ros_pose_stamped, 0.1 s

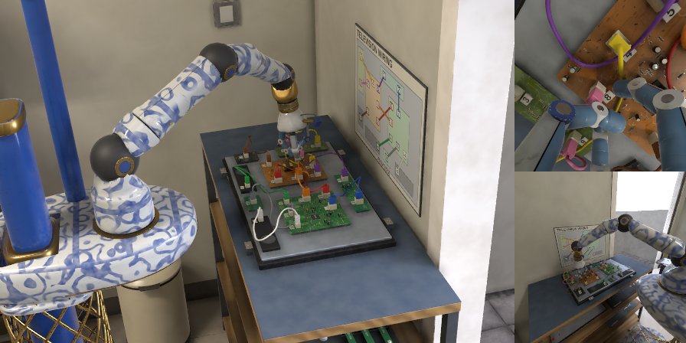R 575 327 55, 15 -5 -99, -97 -21 -13, 28, tips 0 18 120, 21 12 147, -21 12 147. Base. Camera 122 -1495 1053, 15 86 -49, 98 -21 -6
pose: {position: {x: 0.5754, y: 0.3274, z: 0.0553}, orientation: {x: -0.774, y: 0.628, z: -0.074, w: 0.027}}
gripper: {position: 0.0279}
thumb: {thumb_x: 0.0000, thumb_y: 0.0175, thumb_z: 0.1198}
index: {index_x: 0.0208, index_y: 0.0117, index_z: 0.1466}
middle: {middle_x: -0.0214, middle_y: 0.0119, middle_z: 0.1468}
base: {forward: 0.0000, left: 0.0000, turn_left: 0.000}

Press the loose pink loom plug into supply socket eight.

pose: {position: {x: 0.5775, y: 0.3267, z: 0.0493}, orientation: {x: -0.774, y: 0.628, z: -0.073, w: 0.025}}
gripper: {position: 0.0108}
thumb: {thumb_x: 0.0000, thumb_y: 0.0065, thumb_z: 0.1238}
index: {index_x: 0.0212, index_y: 0.0122, index_z: 0.1468}
middle: {middle_x: -0.0210, middle_y: 0.0119, middle_z: 0.1464}
base: {forward: 0.0001, left: -0.0002, turn_left: 0.000}
